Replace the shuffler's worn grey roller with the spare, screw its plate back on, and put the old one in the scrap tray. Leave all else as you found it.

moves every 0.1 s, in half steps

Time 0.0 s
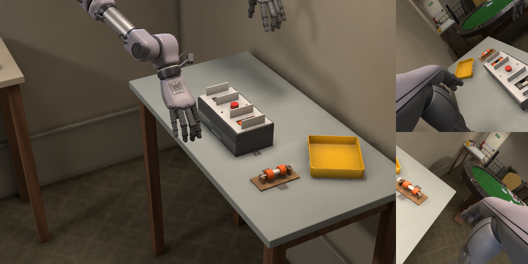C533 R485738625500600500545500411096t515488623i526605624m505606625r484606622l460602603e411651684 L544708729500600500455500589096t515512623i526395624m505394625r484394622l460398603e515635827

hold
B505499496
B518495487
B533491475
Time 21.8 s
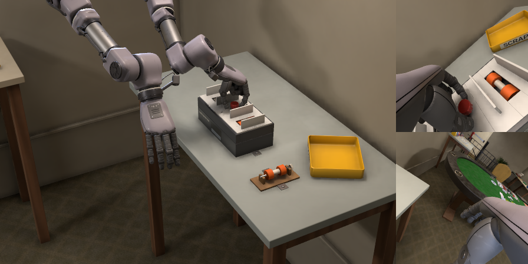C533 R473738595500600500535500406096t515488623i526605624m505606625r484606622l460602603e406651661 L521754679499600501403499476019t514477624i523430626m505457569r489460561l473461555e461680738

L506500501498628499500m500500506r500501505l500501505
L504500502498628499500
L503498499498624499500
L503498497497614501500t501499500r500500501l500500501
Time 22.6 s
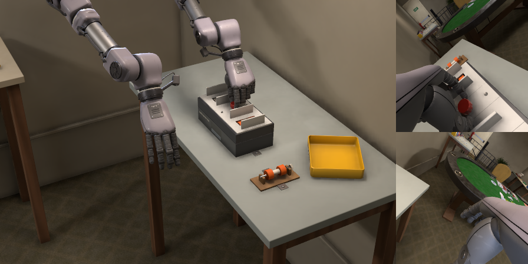C533 R473738595500600500535500406096t515488623i526605624m505606625r484606622l460602603e406651662 L522754678500600501474499596018t515477624i523430626m505457574r489460566l473462559e475678766

L502496494497608501500
L500496496499612502500
L500496496499618502500
L498496495498624504500
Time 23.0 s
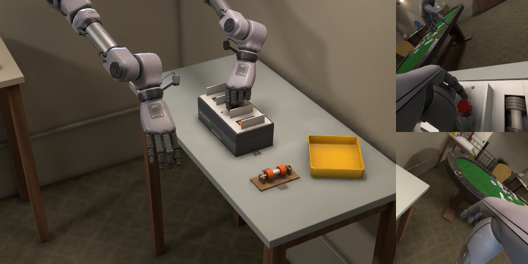C533 R473738595500600500535500406096t515488623i526605624m505606625r484606622l460602603e406651662 L522754678501600501550498587018t515477624i523430626m505457574r489460566l473462559e493674761

L498496495498628504500
L497496497498630504500
L497496497501630503500
L496496498501628503500t500498500i500502500
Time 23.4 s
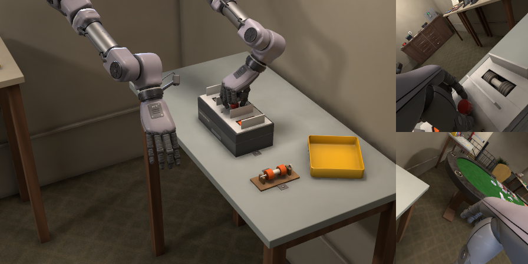C533 R473738595500600500535500406096t515488623i526605624m505606625r484606622l460602603e406651662 L521754678501600500599499515018t515477624i523430626m505457574r489460566l473462559e499672737

L496496498501628503500t500495500i500506500
L496498500502620501500t500495500
L496498498502580501500t500495500i500506500
L498498499502532501500t500495500i500505500
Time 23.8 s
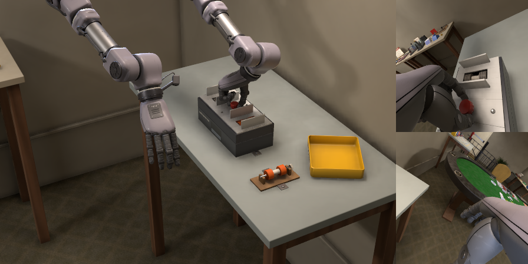C533 R473738595500600500535500406096t515488623i526605624m505606625r484606622l460602603e406651662 L521754677500600500586500450012t515473625i522436626m505457574r489460566l473462559e494669715

Lt500496499i500505499
Lt500490497i499511496m500500497r500499498l500500498
L500500500500492500500t502483494i499517493r500500497
L503500499500450500500m500500497r500500497l500500497
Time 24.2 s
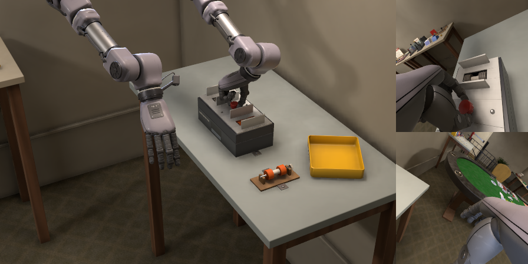C533 R473738595500600500535500406096t515488623i526605624m505606625r484606622l460602603e406651662 L520754677500600500589500454009t514471624i522438625m505457572r489460563l473462558e494669715

L503498499500406500500t503481495i499517494m500500497r500500497
L504498500500380500500t503482495m500500497r500500497l500500498
L504498500500372500500m500500497r500500497l500500498
L504498500497374501500t505483495m500500497r500499497l500500498
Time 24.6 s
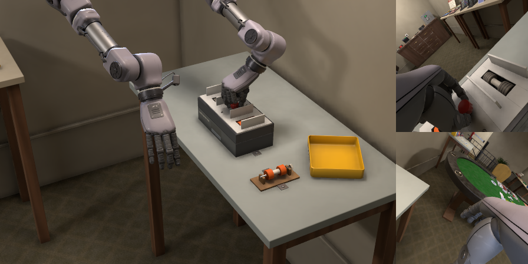C533 R473738595500600500535500406096t515488623i526605624m505606625r484606622l460602603e406651661 L521754677501600502594499533008t512470624i522438626m505457568r489460560l473462555e499672734

L504498500497370501500
L504498502498372499500t506484495m500500497r500499498l500499498
L504498502498372499500
L501498503496378498500m500499497r500499498l500499498
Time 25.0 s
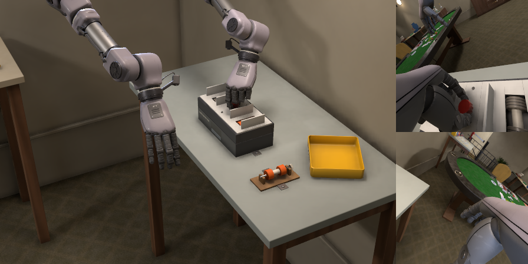C533 R473738595500600500535500406096t515488623i526605624m505606625r484606622l460602603e405651661 L522754678499600502533499594008t514470624i522437626m505457565r488459557l473461553e494674759

L501498503496384498500
L501498503497392497500
L501498503499398497500t505483495m500499499r500499499l500499499
L499498502499402497500
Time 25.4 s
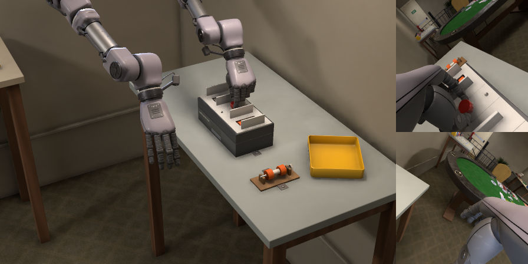C533 R473738595500600500535500406096t515488623i526605624m505606625r484606622l460602603e406651661 L522754678498600500460499592009t514470624i522437626m505455563r488457556l472461551e477677766

L499498502500400496500
L497498501502398496500
L497498501501392498500
L497498501501382498500
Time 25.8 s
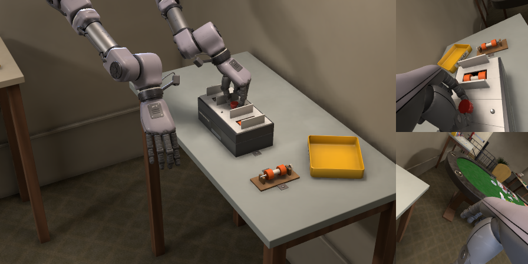C533 R473738595500600500535500406096t515488623i526605624m505606625r484606622l460602603e406651662 L522754679499600499409499542009t514470624i522437626m505455563r488457555l472460551e463680759

L497498501501378498500
L496498498503370499500
L496498498503372499500
L496498498503370499500
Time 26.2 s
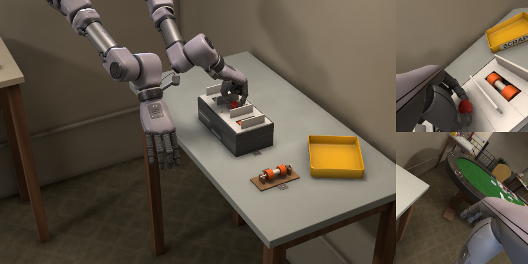C533 R473738595500600500535500406096t515488623i526605624m505606625r484606622l460602603e406651662 L521754679500600498411499455009t514470624i522438626m505455563r488457555l472460551e461680740

L496498498503372499500
L497498497504374502500t505484495
L499498497504372502500t502492498i499508497
L499498497504372502500t500501500i500500501
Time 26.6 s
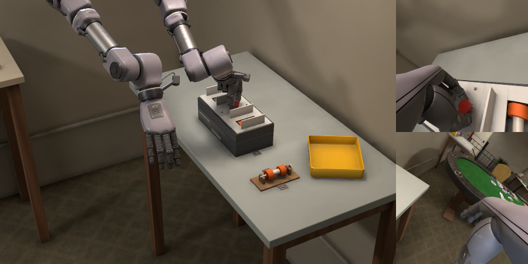C533 R473738595500600500535500406096t515488623i526605624m505606625r484606622l460602603e405651662 L521754679501600499478499402010t513471624i522438626m505455563r488457555l472460551e472675718

L499496497502436501500i500499500
L500496500501530503500i500499500
L496502505501600503500t501500500i500500499
L500502504502624501500t500501500i500500499
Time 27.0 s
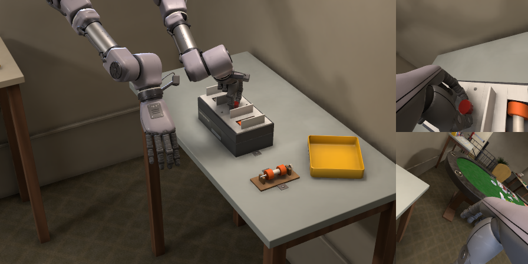C533 R473738595500600500535500406096t515488623i526605624m505606625r484606622l460602603e406651662 L521753679500600499456499410013t514473624i522435626m505455563r488457555l472460551e472675719

L504500502500628500500t500505500i501495500m500500501r500501501l500500501
L504500502500628500500t500506500m500501505r500501505l500501504
L501500503501628498500t500504500m500502507r500501506l500501504
L504500502499630497500t501500500i500499500m500502508r500501505l500501505
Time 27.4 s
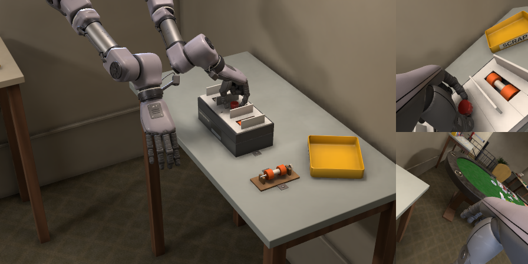C533 R473738595500600500535500406096t515488623i526605624m505606625r484606622l460602603e406651661 L521753679499600501403499478020t514478624i523430626m505457568r488458561l473461555e461680739

L504500502498630499500m500500506r500501505l500501504
L503498499498628499500m500500504r500501504l500501504
L503498497498622499500r500501503
L503498497498612499500m500500501r500501502
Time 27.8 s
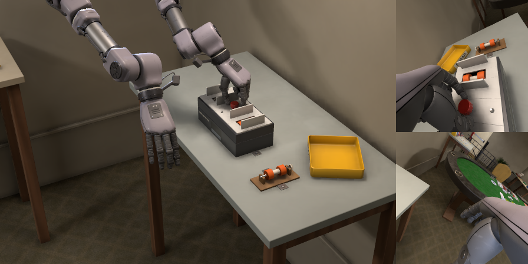C533 R473738595500600500535500406096t515488623i526605624m505606625r484606622l460602603e406651661 L522754679500600501420499560018t515477624i522430626m505457573r489460565l473462559e463680758

L503498497497606501500
L501498498497600501500
L502498496497600501500m500500501
L502498496497602501500
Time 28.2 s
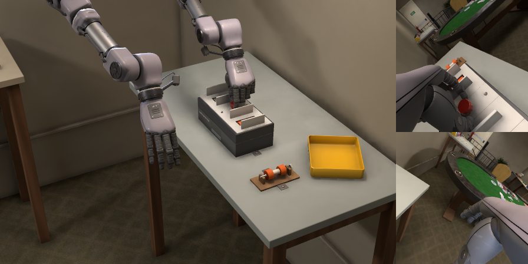C533 R473738595500600500535500406096t515488623i526605624m505606625r484606622l460602603e406651662 L522754678500600501478499597018t515477624i522430626m505457574r489460566l473462559e476677766

L502498496499606502500
L500498496499612502500
L498498495499618502500
L498496495499626502500
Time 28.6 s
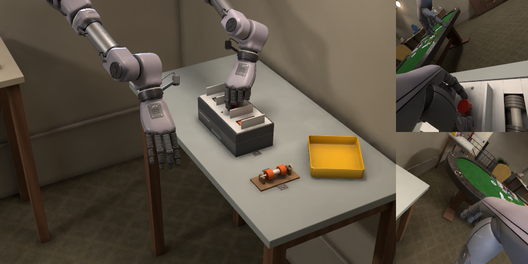C533 R473738595500600500535500406096t515488623i526605624m505606625r484606622l460602603e406651662 L522754678501600501554499584018t515477624i523430626m505457575r489460566l473462559e494674760

L500496496499628502500
L499496497501628503500
L496498498501628503500
L494498498501628503500t500497500i500503500
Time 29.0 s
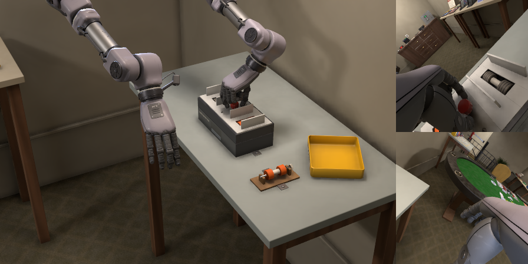C533 R473738595500600500535500406096t515488623i526605624m505606625r484606622l460602603e406651662 L521754678501600499599499511018t515477624i522430626m505457575r489460566l473462559e499672736

L494498499504630502500t500495500i500506500
L496496500504614502500t500495500
L496496500504572502500t500495500i500506500
Lt500498499i500503499
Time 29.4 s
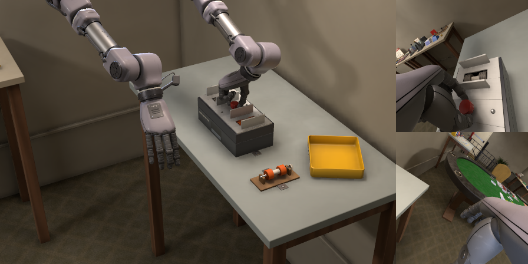C533 R473738595500600500535500406096t515488623i526605624m505606625r484606622l460602603e406651662 L521753678500600500586500449012t515473625i522436626m505457575r489460566l473462559e494669715

Lt500492498i499509497m500500498r500499498l500500499
Lt502485496i499514495m500500497r500500497l500500497
Lt502482495i499516494m500500497r500500497
Lt503482495m500500497r500500497
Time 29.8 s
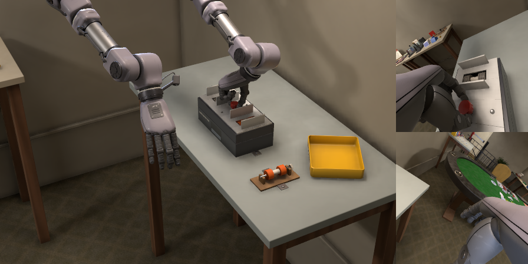C533 R473738595500600500535500406096t515488623i526605624m505606625r484606622l460602603e406651662 L521753678500600501586500449009t514471624i522438625m505457571r489460563l473462557e494669714

L499498497i499516495m500500497r500500497l500500498
Lm500500497r500500497l500500498
Lm500500497r500500497l500500498
Li499516494m500500497r500499497l500499498
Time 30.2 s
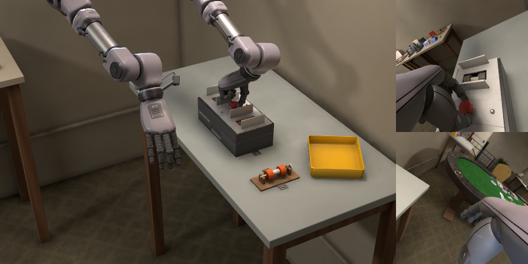C533 R473738595500600500535500406096t515488623i526605624m505606625r484606622l460602603e406651662 L521753678500600501586500449009t514471624i522438626m505457568r489460559l473462554e494668714

hold
Lm500500497r500499498l500499498
L501500498498466499500
L502500496498416499500
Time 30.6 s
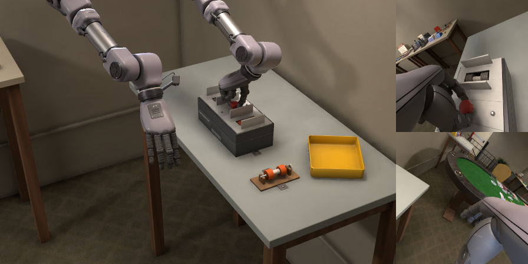C533 R473738595500600500535500406096t515488623i526605624m505606625r484606622l460602603e406651662 L521753677500600500593500463009t515471624i522438626m505457564r488459557l473461552e495669716

L503500497498384499500m500499498r500499499l500499499
L503498497498376499500
L504498500498374499500
L504498500497372501500
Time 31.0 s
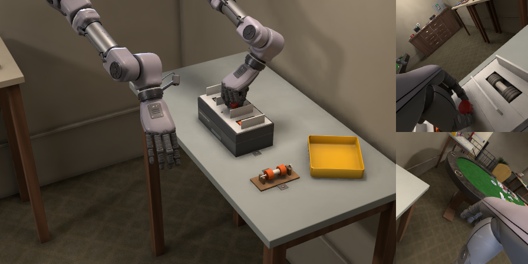C533 R473738595500600500535500406096t515488623i526605624m505606625r484606622l460602603e405651661 L521753677501600501588499547010t514471624i522438625m505456563r488458556l472460551e499673740

L504500500497370501500
L504500502498372499500
L502498501496374498500
L501498503496382498500
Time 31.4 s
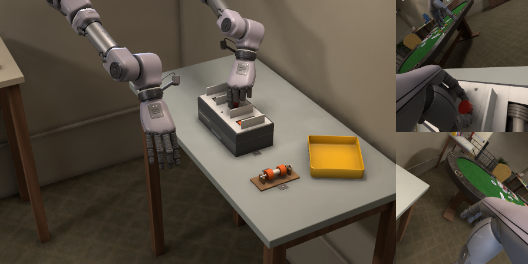C533 R473738595500600500535500406096t515488623i526605624m505606625r484606622l460602603e405651661 L522753678499600501519499598010t513471624i522438625m505456563r488458556l472460551e492675762

L501498503497388497500
L501500503499394497500t506482495m500499500r500499500l500500499
L501498503499396497500
L499498502502398496500
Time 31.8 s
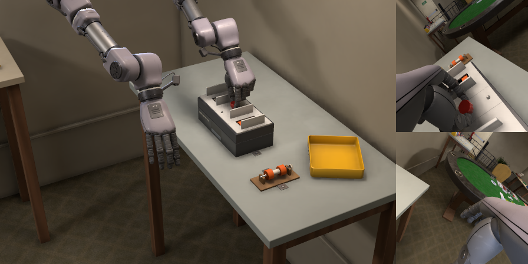C533 R473738595500600500535500406096t515488623i526605624m505606625r484606622l460602603e406651661 L522753678498600500449499586010t515471624i522438626m505455563r488457556l472460551e474678766

L497500501502396496500
L497500501502392496500
L497500501501384498500
L497500501501378498500
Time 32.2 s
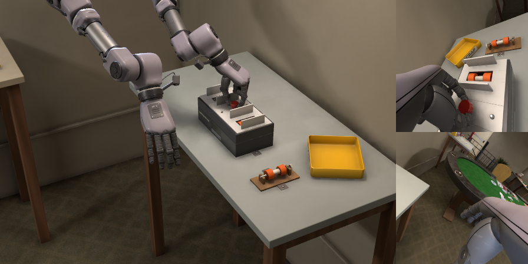C533 R473738595500600500535500406096t515488623i526605624m505606625r484606622l460602603e406651662 L522753679498600499403499525010t515471624i522438626m505455563r488457556l472460551e462680756

L496498500503374497500
L496498498503372497500
L496498498503372499500
L496498498502370501500
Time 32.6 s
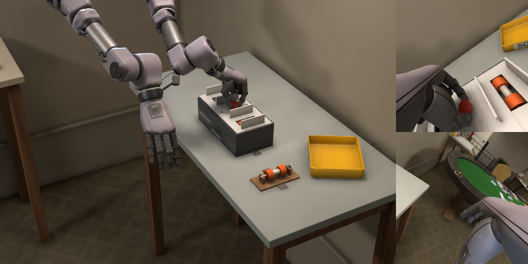C533 R473738595500600500535500406096t515488623i526605624m505606625r484606622l460602603e406651662 L521753679500600498420499440010t515471624i522437626m505455563r488457556l472460551e462680735

L497498497504374502500
L497498497504374502500
L497498497504372502500
L499496497504396502500
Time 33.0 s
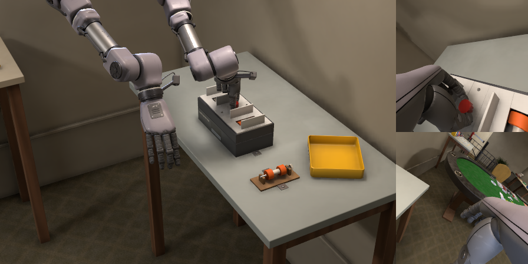C533 R473738595500600500535500406096t515488623i526605624m505606625r484606622l460602603e406651662 L520753678501600499496499400010t516471624i522437626m505455563r488457556l472460551e475674716

L499494497504442502500
L498494499
hold
Lt502483495
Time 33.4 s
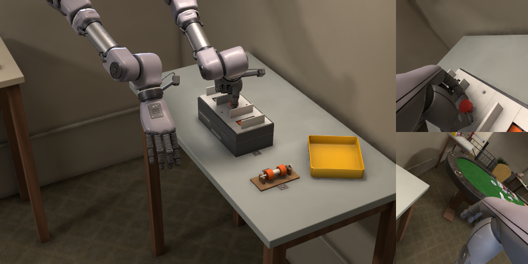C533 R473738595500600500535500406096t515488623i526605624m505606625r484606622l460602603e405651662 L520752678500600500511500401010t516471624i522437626m505455563r488457556l472460551e479672712

hold
hold
L500484500500502500500
L500468500500506500500
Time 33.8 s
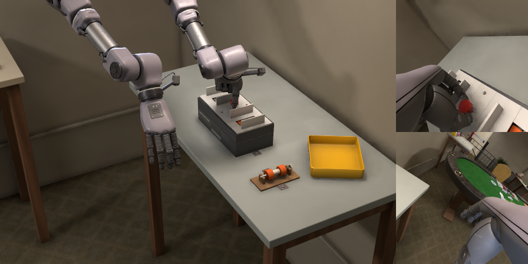C533 R473738595500600500535500406096t515488623i526605624m505606625r484606622l460602603e406651662 L520750678500600500510500400010t515470624i522437626m505455563r488457556l472460551e479672712

L501456503500524500500
L505452509500544500500
L516454524500562500500
L527460544500574500500
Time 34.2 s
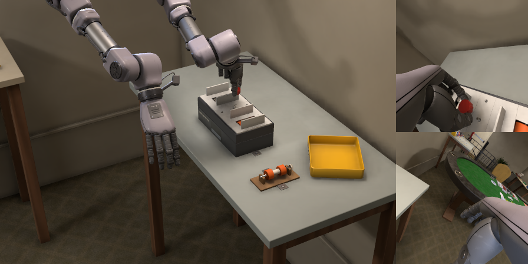C533 R473738595500600500535500406096t515488623i526605624m505606625r484606622l460602603e406651661 L523741681500600499477499403010t515470624i522437626m505455563r488457556l472460551e474676721

L534474558500582500500
L535482565500588500500
L531490570501592498500
L526492572501594498500
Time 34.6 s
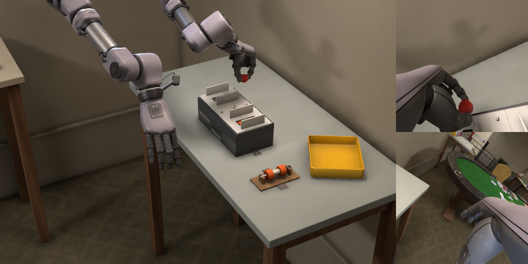C533 R473738595500600500535500406096t515488623i526605624m505606625r484606622l460602603e406651661 L529737694500600500425499434010t515470624i522437626m505455563r488457556l472460551e469680744

L520496571501594498500
L514500573500594500500
L504506578500592500500
L492510581500592500500
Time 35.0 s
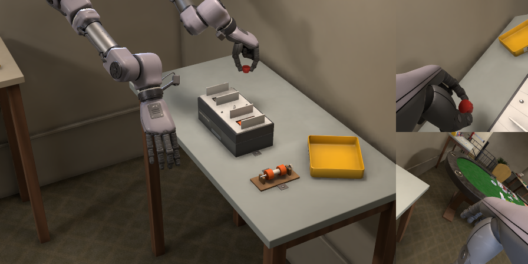C533 R473738595500600500535500406096t515488623i526605624m505606625r484606622l460602603e406651661 L531737709500600501400500493010t515470624i522437626m505455563r488457556l472460551e468676775

L472520582498588499500
L450530583497582501500
L424544576497552501500
L407556567
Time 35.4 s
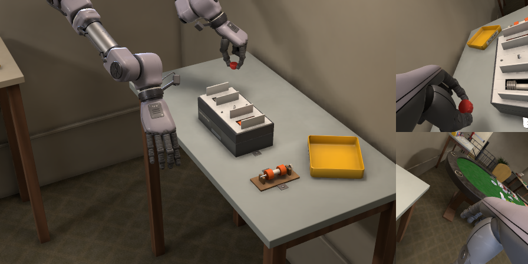C533 R473738595500600500535500406096t515488623i526605624m505606625r484606622l460602603e405651661 L520744725501600501408500540010t515470624i522437626m505455563r488457556l472460551e467662800

L394570551499504502500
L398578535499500502500
L408590522
L420598514
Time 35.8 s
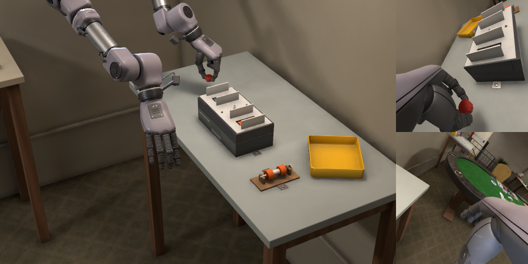C533 R473738595500600500535500406096t515488623i526605624m505606625r484606622l460602603e406651661 L500760732500600501408500540010t515470624i522437626m505455563r488457556l472460551e450661799

L446590503
L470574500
L489550500
L499534502t502487496i499513495
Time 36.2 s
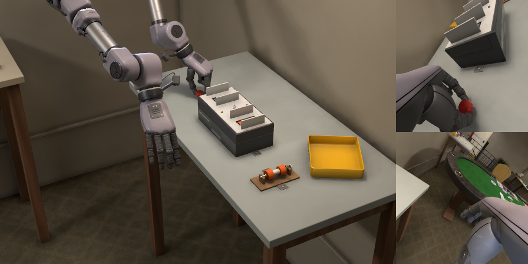C533 R473738595500600500535500406096t515488623i526605624m505606625r484606622l460602603e406651662 L494774732500600500408500540010t515470624i522437626m505455563r488457556l472460551e450666792

L502518501t501496499i500504499
Lt500501500i500499500
hold
Li500499500
Lt500501500
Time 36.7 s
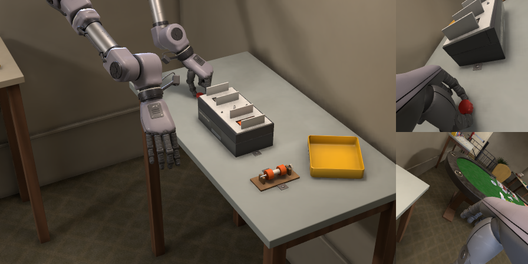C533 R473738595500600500535500406096t515488623i526605624m505606625r484606622l460602603e406651662 L495776732500600500408500540013t515472624i522435626m505455563r488457556l472460551e451667791

Lt500503500i500497500
Lt501507500i501493500m500501503r500501503l500501503
Lm500502507r500501505l501502505
Lm500502507r500501505l501502505
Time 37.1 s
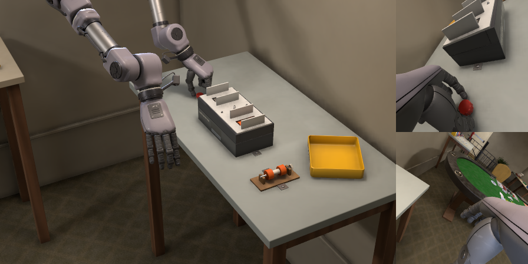C533 R473738595500600500535500406096t515488623i526605624m505606625r484606622l460602603e406651662 L495776732500600500408500540021t515479625i523429626m505456568r488458560l473462554e451667791

L500498500t500501500i500499500m500501507r500501505l500501505
L500478500m500500505r500501504l500500504
L500454500500502500500r500502504
L502424494500510500500t499504500i500496500
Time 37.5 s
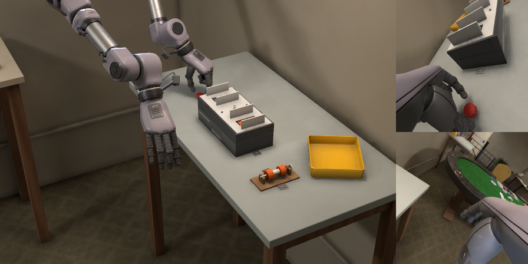C533 R473738595500600500535500406096t515488623i526605624m505606625r484606622l460602603e406651661 L495770732500600500409500541022t515479625i523428626m505457574r489460565l473462559e449665793

L508400486500520500500t500507500i501493500l500500501
L515390469500526500500t500510500i501490500
L525390452500530500500t500511500i501489500
L535406428501534498500t500511500i501489500
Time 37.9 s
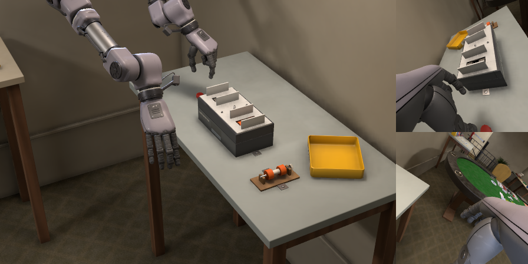C533 R473738595500600500535500406096t515488623i526605624m505606625r484606622l460602603e406651661 L498748725499600500418499557039t515491625i524416626m505457574r489460566l473462560e445659800

L544422412501536498500t500511500i501489500
L548446401500536500500t500511500i501490500
L552464394500538500500t500512500i501490500
L554482388500536500500t500511499i501490499
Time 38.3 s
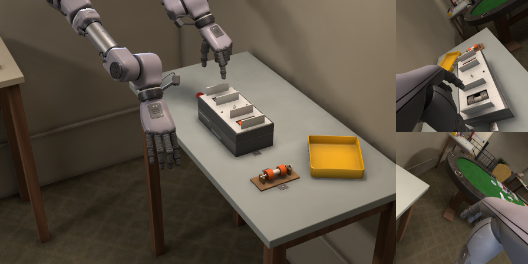C533 R473738595500600500535500406096t515488623i526605624m505606625r484606622l460602603e406651662 L508738704500600500435500576062t515506625i525402626m505457574r489460566l473462560e455666794

L554496388500534500500t500508499i501492499
L553508394500530500500
L550516404501526498500
L539518423501518498500
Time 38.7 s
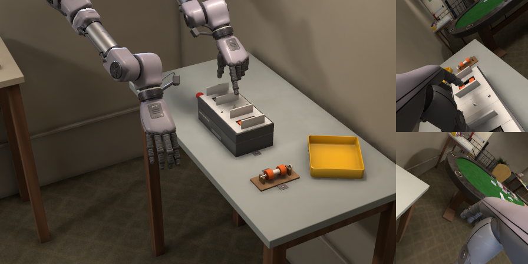C533 R473738595500600500535500406096t515488623i526605624m505606625r484606622l460602603e406651662 L518739683500600501452500588070t515511623i526396625m505457574r489460566l473462560e469675777

L526514448500510500500
L513510475
L503504493
L499500497498500499500
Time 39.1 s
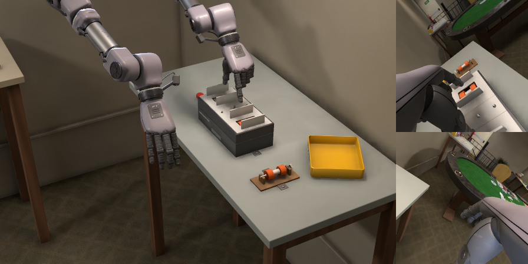C533 R473738595500600500535500406096t515488623i526605624m505606625r484606622l460602603e406651662 L521741678500600500454499589070t515512623i526396625m505457574r489460566l473462560e473677770

hold
hold
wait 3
L499502502
hold
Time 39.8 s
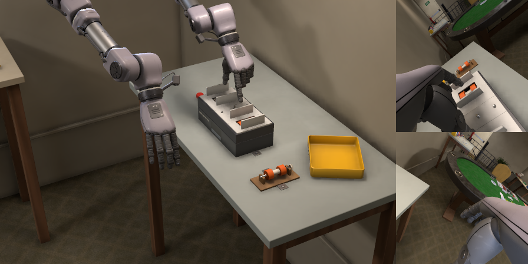C533 R473738595500600500535500406096t515488623i526605624m505606625r484606622l460602603e406651662 L521741678500600500455500589070t515511623i526396625m505457574r489460566l473462560e473677770

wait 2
Lm500500501
Lm500499510
Lt500501500i500499500m500488533
Lm500459547
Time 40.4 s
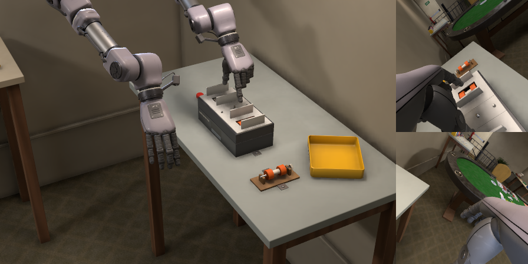C533 R473738595500600500535500406096t515488623i526605624m505606625r484606622l460602603e406651662 L521741678500600500454500589071t515511623i526395625m505456588r489460566l473462560e472677770

Lm500446538
Lm500455517
Lm500473502
Lm500487500
